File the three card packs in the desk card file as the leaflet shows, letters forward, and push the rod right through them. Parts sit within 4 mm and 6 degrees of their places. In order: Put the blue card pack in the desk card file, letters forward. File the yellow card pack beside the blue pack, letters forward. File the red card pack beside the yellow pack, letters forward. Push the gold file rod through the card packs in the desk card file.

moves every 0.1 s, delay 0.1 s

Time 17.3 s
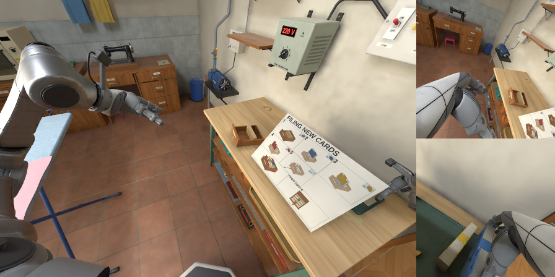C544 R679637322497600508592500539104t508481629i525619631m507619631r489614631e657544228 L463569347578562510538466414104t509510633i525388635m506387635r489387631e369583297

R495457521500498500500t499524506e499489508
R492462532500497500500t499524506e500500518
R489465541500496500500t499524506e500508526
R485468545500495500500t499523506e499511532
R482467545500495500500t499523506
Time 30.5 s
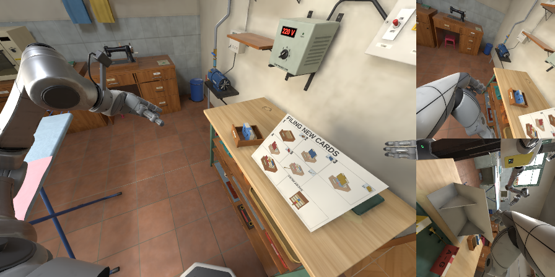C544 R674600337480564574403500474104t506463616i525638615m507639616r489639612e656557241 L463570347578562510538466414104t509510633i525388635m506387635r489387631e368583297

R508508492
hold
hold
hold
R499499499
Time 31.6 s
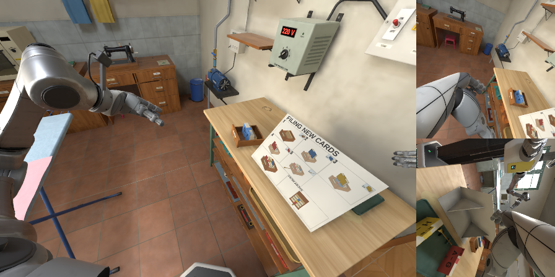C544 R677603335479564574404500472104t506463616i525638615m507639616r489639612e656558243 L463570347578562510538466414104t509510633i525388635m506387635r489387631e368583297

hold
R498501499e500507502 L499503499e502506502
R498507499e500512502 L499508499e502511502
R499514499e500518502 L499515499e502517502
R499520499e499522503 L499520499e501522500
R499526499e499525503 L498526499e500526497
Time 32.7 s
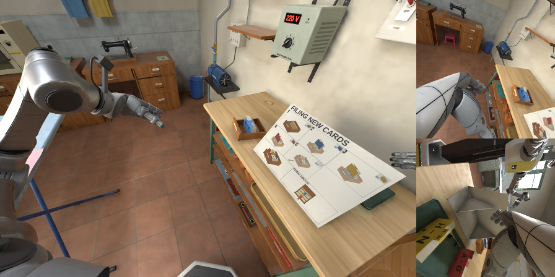C544 R677605335479564574404500472104t506463616i525638615m507639616r489639612e656560243 L463572347578562510538466414104t509510633i525388635m506387635r489387631e369585296

R499517499e500520502 L499518499e501519502
R499519499e500521502 L498520499e500521501
R498521499e500523502 L498522499e500523501
R498522499e500525502 L499523499e501524501
R499520499e500524502 L499521499e501523501
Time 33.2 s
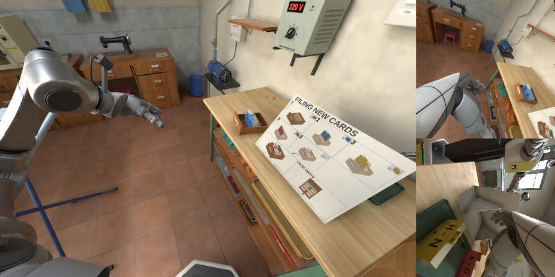C544 R677604335479564574404500472104t506463616i525638615m507639616r489639612e656560243 L463571347578562510538466414104t509510633i525388635m506387635r489387631e369584296

R499520499e500523502 L499521499e501522501
R499517499e500521502 L499518499e501520503
R499512499e500518502 L499513499e502516504
Le501508503
hold
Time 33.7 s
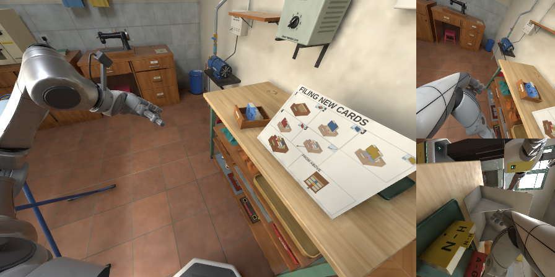C544 R677603335479564574404500472104t506463616i525638615m507639616r489639612e656559243 L463570347578562510538466414104t509510633i525388635m506387635r489387631e369583297

hold
hold
R498500499
R498501499t500502501i500499501m500498501r500499501
R499506498t501506504i500496504m500495505r500495505
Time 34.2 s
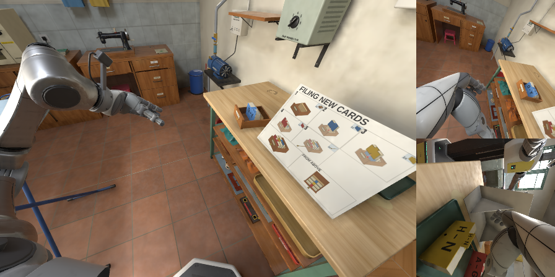C544 R677603335479564574404500472104t506463616i525638616m507639616r489639612e656559243 L463570347578562510538466414104t509510633i525388635m506387635r489387631e369583297

R499513498t500507508i500493507m500491508r500492507
R499520498t501511509i500490509m500490509r500489509
R499523499500501500500t501512507i500489509m500489509r500489509
R499522499t501512504i500488508m500494504r500489508
R499519499t501508503i500494504m500494504r500495503
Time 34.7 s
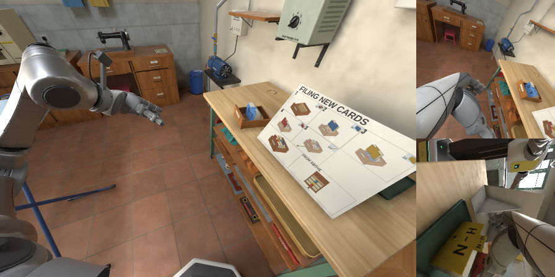C544 R677613334479564574404500473104t507478627i525625627m507625628r489625625e656565243 L463570347578562510538466414104t509510633i525388635m506387635r489387631e369583297

R499513499t500503502i500499500m500498500r500496502
R499509499t498498499i500496501m500496501r500496502e498511504
R499505499t498508503i499490503m500494501
Rt498521507i499484505m500492502
Rt498522507i500487504
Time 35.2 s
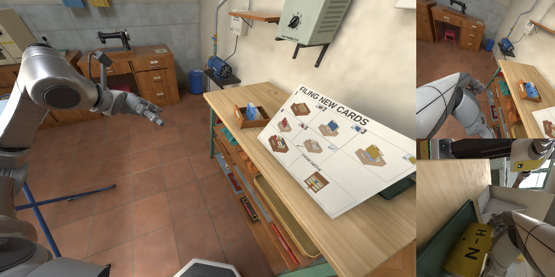C544 R677618334479564574404500473104t508480629i525620629m507620630r489619628e655568244 L463570347578562510538466414104t509510633i525388635m506387635r489387631e369583297

Rt498524506i500486504m500493502r500499501
Rt499526505i499481507m499485506r500497502 L499500499
Rt500527504i499481508r500494503
Rt500530503i499477508m499484505r500491503
Rt500530504i500476507
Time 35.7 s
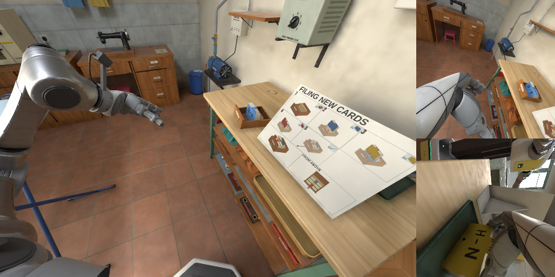C544 R677618334479564574404499473104t508484629i524620632m506618634r489613631e655568244 L463570347578562510538466414104t509510633i525388635m506387635r489387631e369583297

R499501500t499531504m501486502
Rt499530504
R499500500t499530504
R499495500t499530504
R499488500t499530504
R498475500t499530504
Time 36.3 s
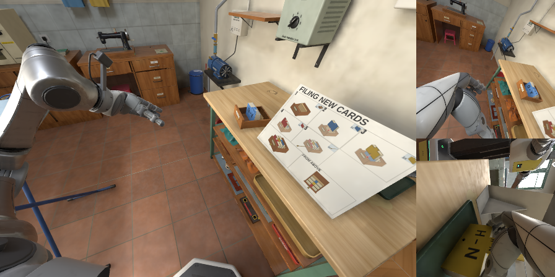C544 R677617334479564573404499473104t508485630i526620632m507619634r489609632e655568244 L463570347578562510538466414104t509510633i525388635m506387635r489387631e369583297

R498462499t499530504
R498453498t499530504i497478506
R498448499501501499500t499530503m500484502
R493447504501503500500t499529503e503474493
R488447509501505500500t499529503e501472492
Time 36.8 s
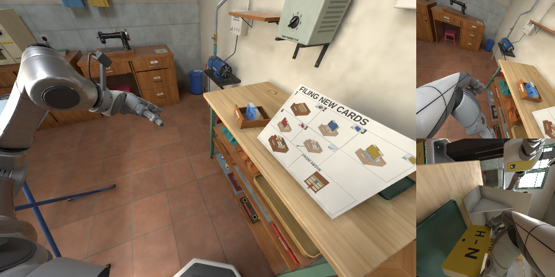C544 R677596335480564574403501474104t508487631i527619632m507620634r489609632e657557240 L463570347578562510538466414104t509510633i525388635m506387635r489387631e369583297

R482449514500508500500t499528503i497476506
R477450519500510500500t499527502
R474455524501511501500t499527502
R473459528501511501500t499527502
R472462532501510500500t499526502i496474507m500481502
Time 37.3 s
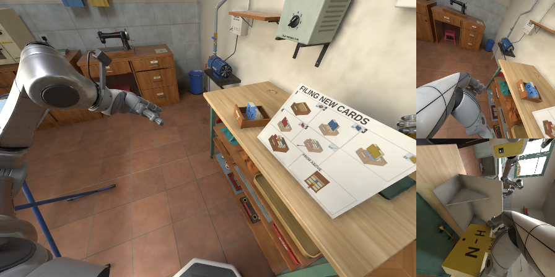C544 R667571345493565576400500490104t509489632i527621631m507622633r489609632e657545236 L463569347578562510538466414104t509510633i525388635m506387635r489387631e369583297

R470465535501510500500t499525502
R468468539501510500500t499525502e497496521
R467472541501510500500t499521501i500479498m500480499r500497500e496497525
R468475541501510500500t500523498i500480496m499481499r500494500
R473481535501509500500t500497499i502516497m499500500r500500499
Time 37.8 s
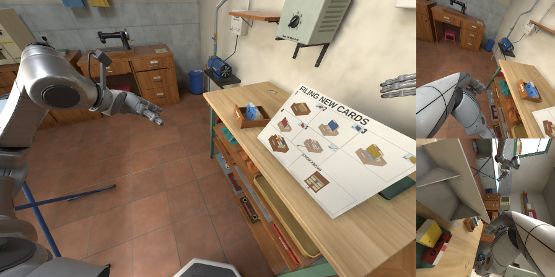C544 R652556364507565576400500508057t513518635i524587638m507596635r489607632e655543247 L463570347578562510538466414104t509510633i525388635m506387635r489387631e369583297

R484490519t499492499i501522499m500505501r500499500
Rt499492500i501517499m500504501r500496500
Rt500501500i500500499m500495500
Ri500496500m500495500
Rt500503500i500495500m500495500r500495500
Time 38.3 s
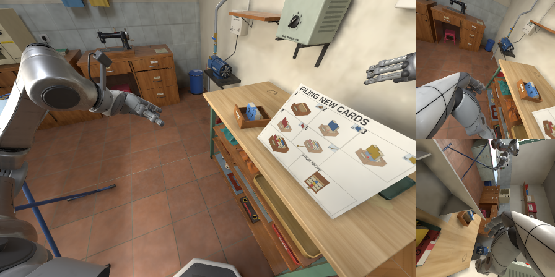C544 R647552371511564576401500515062t513518634i525600635m506593635r489601631e654543250 L463570346578562510538466414104t509510633i525388635m506387635r489387631e369583297

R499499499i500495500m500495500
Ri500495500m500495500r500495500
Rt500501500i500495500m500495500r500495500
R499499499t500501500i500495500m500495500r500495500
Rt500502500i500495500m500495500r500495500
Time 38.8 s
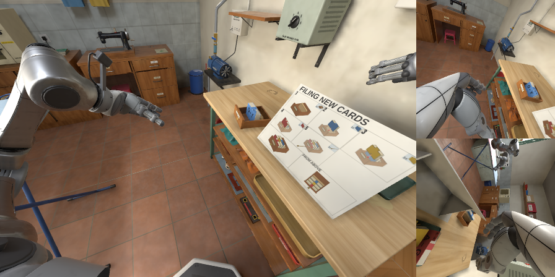C544 R647552371511564576401500515053t514520634i525593635m506586635r489594631e655543250 L463570347578562510538466414104t509510633i525388635m506387635r489387631e369583297

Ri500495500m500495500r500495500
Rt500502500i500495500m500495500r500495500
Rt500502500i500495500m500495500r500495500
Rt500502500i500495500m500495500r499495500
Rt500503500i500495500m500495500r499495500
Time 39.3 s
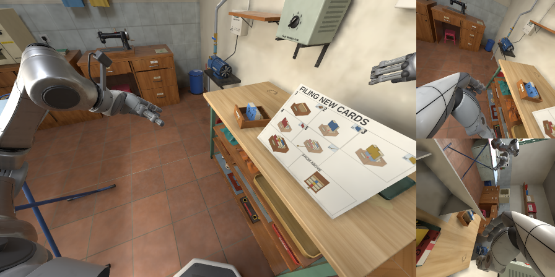C544 R647552371511564576401500515043t514523634i525585635m506578635r489587631e655543250 L463570347578562510538466414104t509510633i525388635m506387635r489387631e369583297

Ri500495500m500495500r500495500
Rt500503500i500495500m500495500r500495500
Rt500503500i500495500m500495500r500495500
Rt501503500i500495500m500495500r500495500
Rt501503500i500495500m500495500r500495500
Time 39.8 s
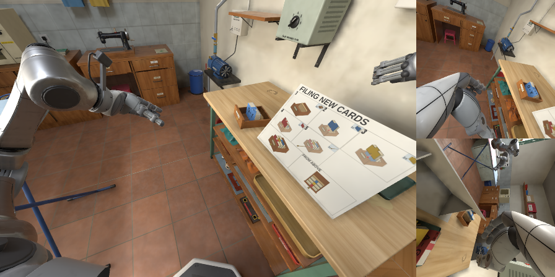C544 R647552371511564576401500515031t515526634i525578635m506570635r488579631e655543250 L463570347578562510538466414104t509510633i525388635m506387635r489387631e369583297

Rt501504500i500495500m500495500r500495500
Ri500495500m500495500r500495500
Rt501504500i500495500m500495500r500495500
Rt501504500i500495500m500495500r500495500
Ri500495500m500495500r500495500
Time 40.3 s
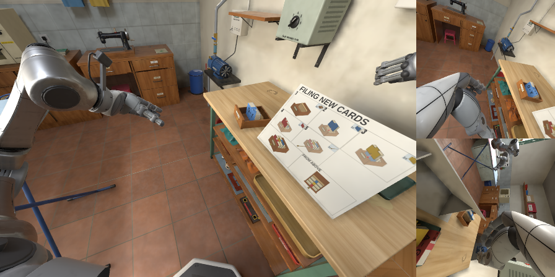C544 R647552371511564576401500515019t515531634i525570635m506563636r489571631e655543250 L463570347578562510538466414104t509510633i525388635m506387635r489387631e369583297

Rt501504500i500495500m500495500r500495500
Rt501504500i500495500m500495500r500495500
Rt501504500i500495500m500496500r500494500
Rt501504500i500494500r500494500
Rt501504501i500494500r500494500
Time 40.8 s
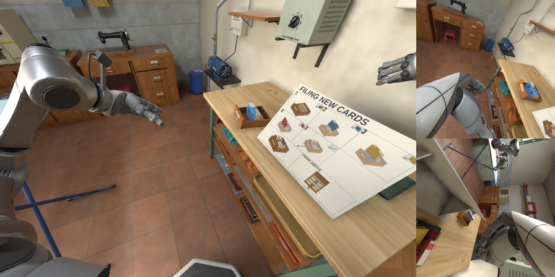C544 R647552371511564576401500515006t516537634i525562636m506556636r489563632e655543250 L463570347578562510538466414104t509510633i525388635m506387635r489387631e369583297

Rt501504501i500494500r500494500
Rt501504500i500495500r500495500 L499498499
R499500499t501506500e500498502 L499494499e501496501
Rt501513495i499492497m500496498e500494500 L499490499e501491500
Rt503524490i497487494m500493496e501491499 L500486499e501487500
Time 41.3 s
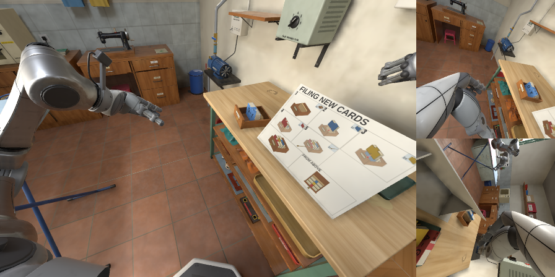C544 R647553371511564576401500515000t517543635i525556636m506555636r489556632e655543250 L463570347578562510538466414104t509510633i525388635m506387635r489387631e369582297

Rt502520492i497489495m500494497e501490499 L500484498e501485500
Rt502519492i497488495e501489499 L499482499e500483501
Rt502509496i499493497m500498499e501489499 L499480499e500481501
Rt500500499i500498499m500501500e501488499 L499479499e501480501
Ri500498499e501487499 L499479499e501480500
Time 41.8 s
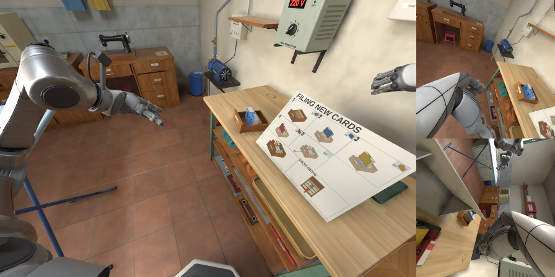C544 R647562371511564576401500515000t518546633i525555636m507553635r489556632e655545248 L463570346578562510538466414104t509510633i525388635m506387635r489387631e369582297

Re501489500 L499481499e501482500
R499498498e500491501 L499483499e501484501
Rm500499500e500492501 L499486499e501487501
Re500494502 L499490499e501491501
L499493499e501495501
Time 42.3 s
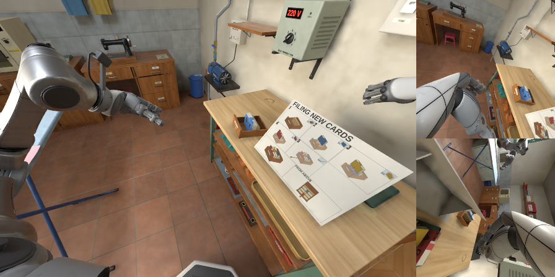C544 R647571371511564576401500514000t518545633i526556636m507554635r489556632e656549247 L463570346578562510538466414104t509510633i525388635m506387635r489387631e369583297

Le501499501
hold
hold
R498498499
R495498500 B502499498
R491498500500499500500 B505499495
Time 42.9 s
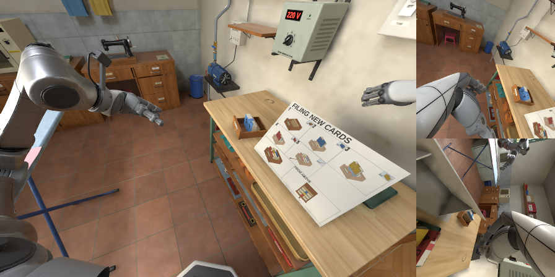C544 R647572371511564576401500515000t518545633i526555636m507553635r489556632e656549247 L463570347578562510538466414104t509510633i525388635m506387635r489387631e369583297

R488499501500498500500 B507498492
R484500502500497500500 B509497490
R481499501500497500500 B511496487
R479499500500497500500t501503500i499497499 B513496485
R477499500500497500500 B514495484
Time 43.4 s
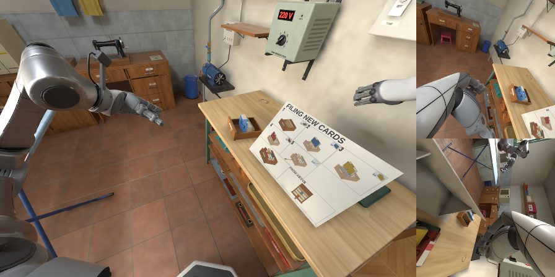C544 R638572372508565576401501510000t518545633i526555635m507553635r489556632e656550247 L463570346578562510538466414104t509510633i525388635m506387635r489387631e369583296

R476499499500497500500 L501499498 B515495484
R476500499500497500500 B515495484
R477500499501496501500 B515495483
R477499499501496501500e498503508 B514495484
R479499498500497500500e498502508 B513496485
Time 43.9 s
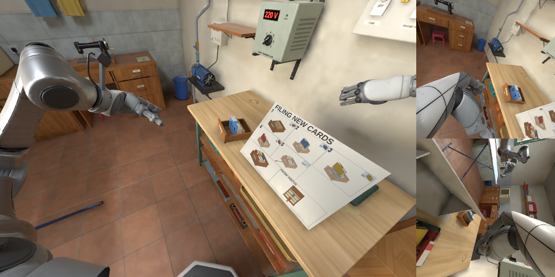C544 R625572372504564577400500504000t518545634i525555636m507554635r489556632e656550249 L463570346578562510538466414104t509510633i525388635m506387635r489387631e369583296

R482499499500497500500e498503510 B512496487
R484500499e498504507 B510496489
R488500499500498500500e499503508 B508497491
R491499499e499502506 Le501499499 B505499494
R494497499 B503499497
